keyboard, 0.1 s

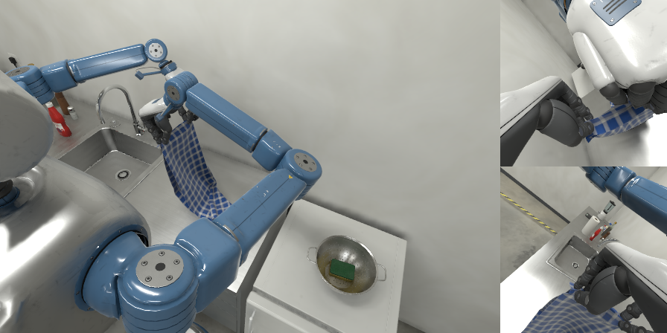R -316 698 808, -1 100 1, -89 -2 45, 0, tips 20 45 176, 32 64 176, 4 65 176, -14 61 79, -31 60 72. L -224 698 938, 1 100 -1, -90 1 44, 0, tips 24 -48 176, 33 -69 178, 8 -66 176, -14 -61 80, -31 -60 72. Camera 1149, 2 72 69, 100 -3 0

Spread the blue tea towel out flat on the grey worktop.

R> a6 r20 w3 L> a5 r18 w2
